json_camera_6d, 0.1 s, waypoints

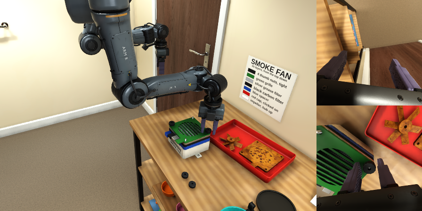R 210 101 908, 0 84 54, 97 14 -22, 36. L 12 -212 1242, 0 84 54, -12 -53 84, 94. Base. Camera 1482, 0 -84 -54
{"right": {"position": [0.210, 0.101, 0.908], "rotation": [0.260, -0.519, 0.814, 0.966, 0.138, -0.220], "gripper": 0.036}, "left": {"position": [0.012, -0.212, 1.242], "rotation": [-0.993, 0.068, -0.101, -0.121, -0.535, 0.836], "gripper": 0.094}, "base": [0.000, 0.000, 0.000]}

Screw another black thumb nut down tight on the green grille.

{"right": {"position": [0.210, 0.090, 0.901], "rotation": [0.001, -0.537, 0.843, 1.000, -0.001, -0.002], "gripper": 0.036}, "left": {"position": [0.012, -0.212, 1.242], "rotation": [-0.993, 0.068, -0.101, -0.121, -0.535, 0.836], "gripper": 0.094}, "base": [0.000, 0.000, 0.000]}
